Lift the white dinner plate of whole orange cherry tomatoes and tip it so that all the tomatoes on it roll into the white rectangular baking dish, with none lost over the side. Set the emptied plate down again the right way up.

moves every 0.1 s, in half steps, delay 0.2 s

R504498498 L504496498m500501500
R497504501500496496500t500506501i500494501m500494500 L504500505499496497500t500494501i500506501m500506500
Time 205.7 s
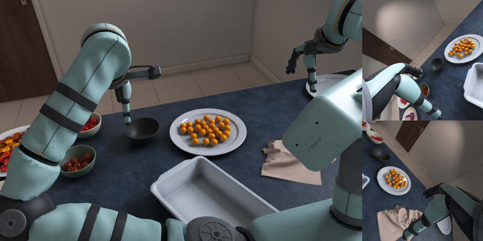C535 R566589419500600500475500597081t513490603i518589604m503590605e645564400 L463591397500600500525500403081t513510603i518411604m503410605e434592327

R490512506501488491500t500511501i500489501m500488500 L506506517499492495500t500489501i500511501m500512500
R481524512503476483500t500511501i500487501m500488500 L507514532496484491500t500488501i500512501m500512500
R473536519503462474500t500512500i500489500m500488500 L511520544495476485500t500488500i500511500m500512500
R470542520502454469500t500511500i500489500m500488500 L513522549494472483500t500489500i500511500m500512500
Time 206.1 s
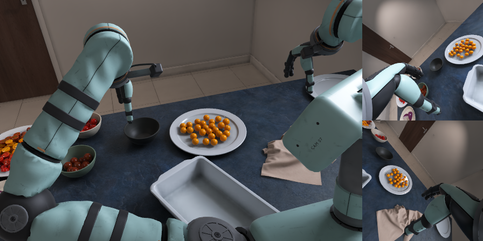C535 R564593421508600501466502594067t513499605i518578606m503579605e641565403 L464593401505600498532497405067t513501605i518422606m503421605e434593332

R469540517503452467500t500512500i500490500m500488500 L513522549495470481500t500488500i500511500m500512500
R473538514505452468500t500512500i500489500m500488500 L513522545495468481500t500488500i500511500m500512500
R474536513505450468500t500503500i500498500m500499500 L512520539495468481500t500496500i500502500m500501500
R474534513503448467500t501513498i500492499m500496499 L512518539495470481500t501486498i500508499m500504499
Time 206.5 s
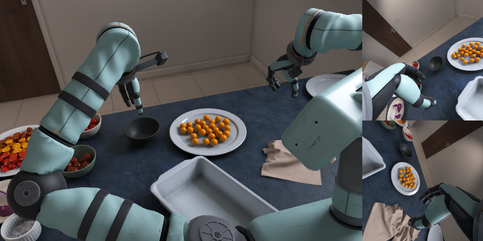C535 R557602426531595510436512576040t513513605i518565606m503565605e632571412 L466599412520598496551486415039t513487605i518435606m504435605e435593341

R477534512502450469500t500502500i500497500m500497500e456544535 L512516539495470481500t500498500i500503500m500503500
R479534513502450469500i500498500m500499500 L510518538495468481500t500496499i500506499
R479532513503448471500t500510498i500492498m500495499 L511518537495468481500t501487497i500511498m500507499
R481532509503448471500t500499500i500499500m500499500 L510516534495468481500t500501500i500499500m500501500
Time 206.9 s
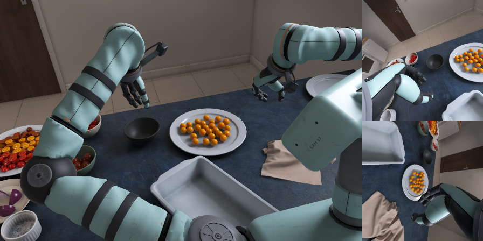C535 R552610430546585527417530547030t513518604i518560606m503562605e623579419 L469603421535594498567473431028t513480604i518440605m504439605e438593349

R482532508503448471500t500506499i500496499m500497500 L510516534495468481500i500496501m500499500
R481530509502446473500t500495501i500504501m500501501 L510516534495470481500
R482530510502446473500 L510516534495468481500
R484530512502446473500e469552517 L510518534495468481500
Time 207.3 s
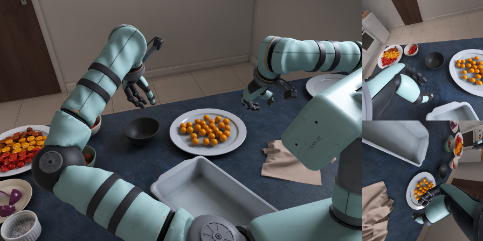C535 R547617433548574548414549512023t513522604i518557605m503560605e616588423 L471607430549587503576459450027t513480604i518440605m504440605e440593355

R482530510502446473500e468558516 L511516532493470480500
R482530510501446475500 L513516533493468480500
R484530512500446477500 L512516535495468481500
R486532513501444478500 L510518534495468481500
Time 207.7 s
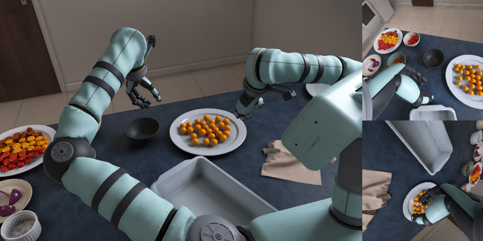C535 R542624437538564566427565479029t513519605i518560605m503560606e609599426 L473612438560579512578444471029t513481604i518440606m504440605e443593360

R486530513501444478500 L510518534495468481500
R484532512501444478500 L512518535495468481500
R484534512501444478500e480562502 L512518535495468481500
R486534513500444479500e481566501 L514522536493468480500
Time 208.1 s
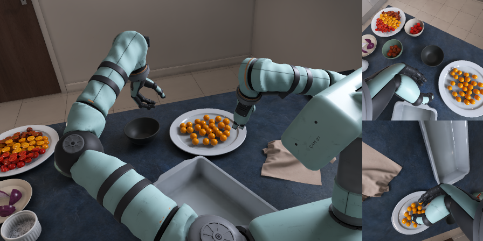C535 R537632440518559579455576453029t513519605i518560605m503560606e605610427 L475616447567570524573432493029t513481604i518440606m504440605e446595366

R487538514499444481500 L514526536493468480500
R490542513501442482500 L513530533495468481500
R491544511501442482500e496552495 L512536530495468481500
R491548511501442482500e497554494 L513544529493468480500
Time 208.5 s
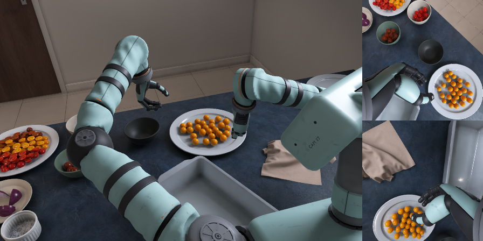C535 R533641444491559580491580441029t513519605i518560605m503560606e602623427 L477622456570561538561422514029t513481604i518440606m504440605e449598371

R492556509500442484500e497564489 L510554527493468480500
R494564506500454488500e503560490 L508564521496474484500e501526510
R497568505501474494500e504558489 L506570513499482490500
R499556502501488498500e501552487 L505558503500492496500
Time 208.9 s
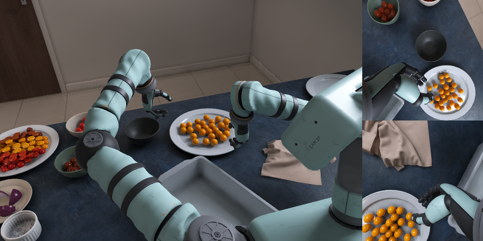C535 R530654446467561571525579444029t513518605i518560605m503560606e603635426 L479635462568553551543415530029t513481604i518440606m504440605e450603374

R501534498e500536488 L503536499
R503516495e500522493 L502516497
R505504496500500500500 L503504495500500500500
R503498499
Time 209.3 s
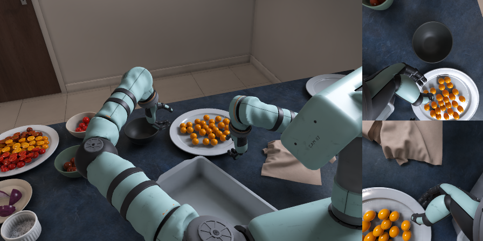C535 R529664446463562570528579445029t513519605i518560605m503560606e603643424 L480644463567551553541414532029t513481604i518440606m504440605e448608374

hold
hold
hold
R504494498
R505492496 L504492498
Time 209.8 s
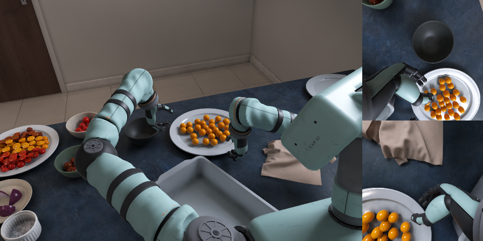C535 R529664446464562570529579445029t513519605i518560605m503560606e603643424 L480645463567551553540414532029t513481604i518440606m504440605e448608374

L505492496
R504496498
hold
hold
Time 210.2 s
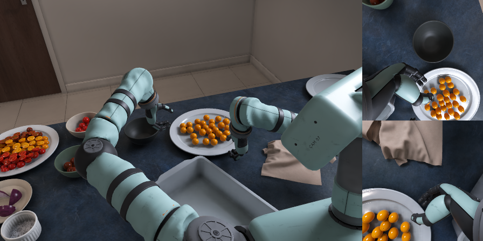C535 R530663446464562570529579445029t513519605i518560605m503560606e603643424 L480644463567551553540414532029t513481604i518440606m504440605e448607374

R501506498500502500500
R499514495500506500500
R499520495
R499522495500504500500
R499518497
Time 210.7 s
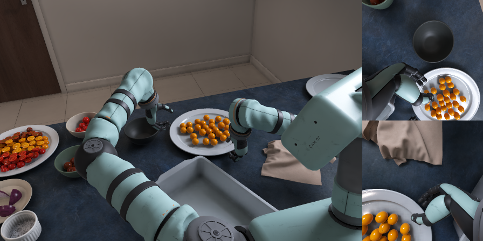C535 R529666446465562571527579445029t513519605i518560605m503560606e603645423 L480644463567551553540414532029t513481604i518440606m504440605e448607374

R499510497
hold
hold
Rm499506501
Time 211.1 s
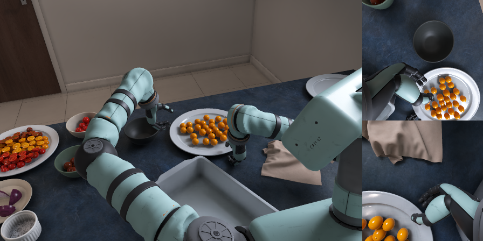C535 R529669445466562571527578444027t513519605i518560605m504556604e602647422 L480644463567551553540414532029t513481604i518440606m504440605e448608374

Rm499508502
hold
R499498506m499510502
R497496510m499510502
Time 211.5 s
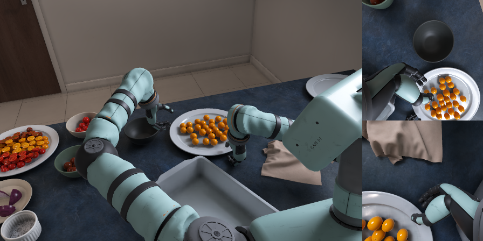C535 R529669445466562571527578444027t513518605i518560605m504555604e602646422 L480644463567551553540414532029t513481604i518440606m504440605e448608374

R493496517m499510502
R490498522
R491500523
R493502519m500506501
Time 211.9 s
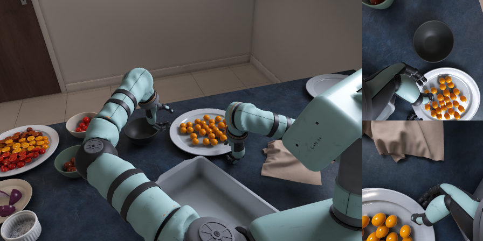C535 R527668448466563570527578444030t513518605i518560605m503561605e600646422 L480644463567551553540414532029t513481604i518440606m504440605e448608374

R495502516m500505501
R497502512
hold
R500502504m501504501
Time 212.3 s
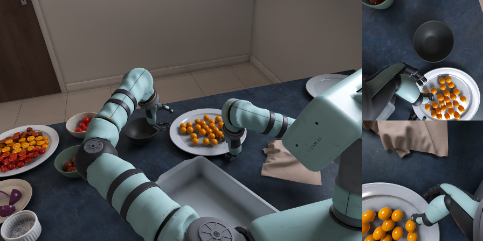C535 R526668451466563570527578443031t513518605i518561606m503562605e599645422 L480644463567551553540414532029t513481604i518440606m504440605e448608374

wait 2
Rt501507500i500501500m500501500
Rt502517499
Rt504526492
Rt504527489i500492500m500492501
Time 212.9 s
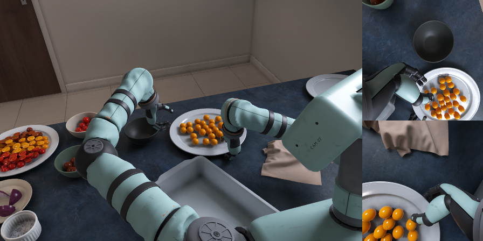C535 R526668451466563570527578444024t514524605i518562606m503561605e598645422 L480644463567551553540414532029t513481604i518440606m504440605e448608374

Rt504525487
Rt503517490i500492499
Rt503518488i500489498m500494499
Rt503519485i499487498m500493499
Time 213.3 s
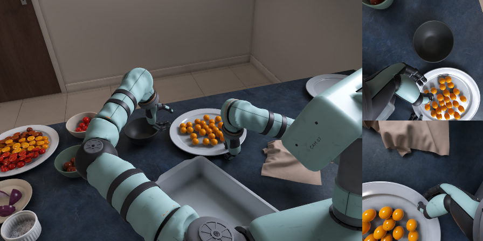C535 R526669452466562571527578444000t517548596i518559606m503558607e598646422 L480644463567551553540414532029t513481604i518440606m504440605e448608374

Rt503519484m500492499
Rt503518484i499487497
Rm500492499
Rt503517485
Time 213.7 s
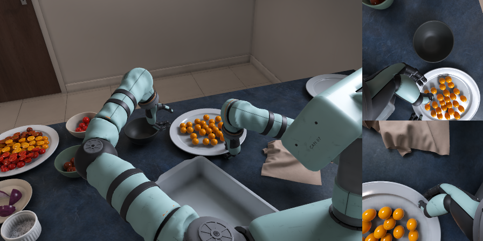C535 R526668452466562571527579444000t517549596i518560607m503558608e599646422 L480644463567551553540414532029t513481604i518440606m504440605e448608374

hold
R503496499
R505494496
R507492488e502506497
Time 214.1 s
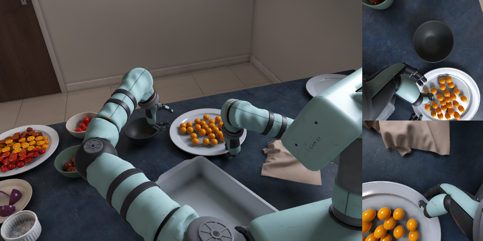C535 R526668452466562571527579444000t517549596i518559606m503557609e599646422 L480644463567551553540414532029t513481604i518440606m504440605e448608374

R512492479
R515494470
R517494466
R516494468
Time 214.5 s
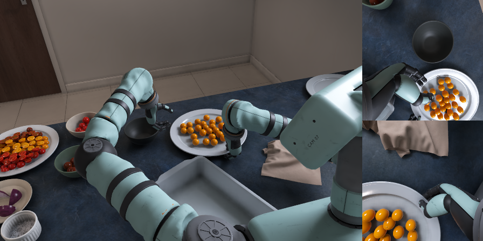C535 R527668449466561571527579445000t517551595i518559606m503557609e601646422 L480644463568551553540414532029t513481604i518440606m504440605e448607374

R514496476
R510494483
R507494488
R505494491
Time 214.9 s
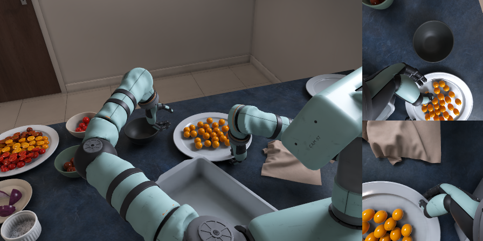C535 R530668444466561571526579445000t517551595i518559606m503558609e603646423 L480644463567551553540414532029t513481604i518440606m504440605e448607374

hold
hold
hold
R504496498t501508494i500493499m500496499
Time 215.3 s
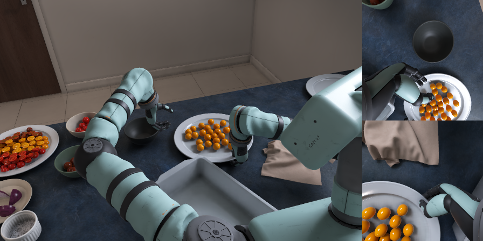C535 R530668443466561571527579445000t517551595i518560606m503558609e604646423 L480644463568551553540414532029t513481604i518440606m504440605e448607374

Rt500500501i500499500m500499500
Rt500499500i500501500m500501500
Rt500498500i500501500m500502500
R504496493t500498500i500501500m500502499
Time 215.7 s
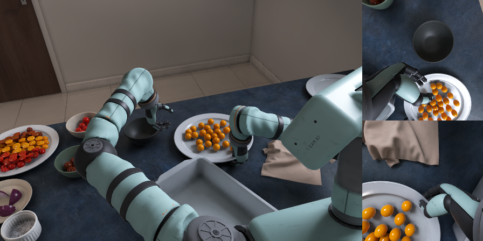C535 R530668443466562571527579444000t517550596i518561607m503558610e604646423 L480644463567551553540414532029t513481604i518440606m504440605e448607374

R507496488t500496501i500501500m500502499
R510496483t498481507i500505499m501505498
R513496478t497477508i500504499m501502497
R513494478t497478506i500500499m501500497
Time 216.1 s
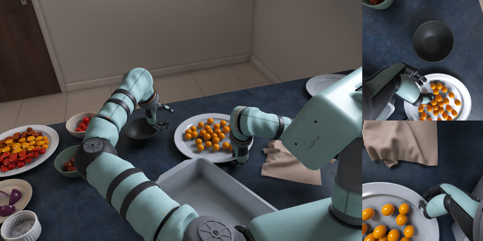C535 R531668441466562571527579444003t517547596i518563607m503561609e605645423 L480644463567551553540414532029t513481604i518440606m504440605e448607374

R510488478t497485503i500497499m500498498
R508474482i500495500
R508462486t499495501i500496500e499474509
R506456494m500499500 L504502498
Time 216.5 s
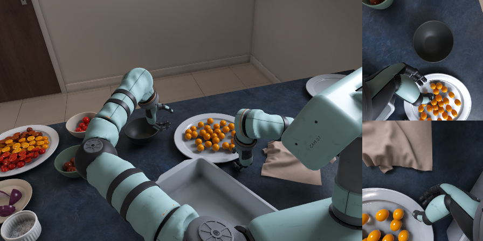C535 R533666436466562571527579444028t513522604i518564605m503561605e606642425 L480644463567551553540414532029t513481604i518440606m504440605e448607374

R507452504500498500500 L503508499
R515440530502492501500 L501516498
R527432560502482504500 L502522497
R539452588504472505500 L504526498
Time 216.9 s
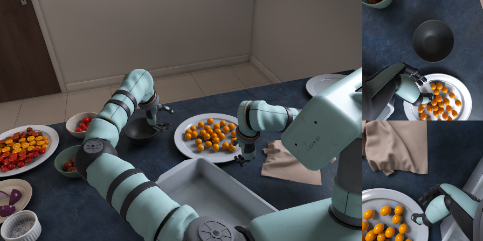C535 R534656437465561571528579445029t513519604i518561605m503560605e608633427 L480646463568551553540414532029t513481604i518440606m504440605e448609374

R547482606506464506500e541544494 L503528499
R551498615506458506500 L503530499
R551504615508456507500 L504528498500498500500
R551514615510458506500 L502528497
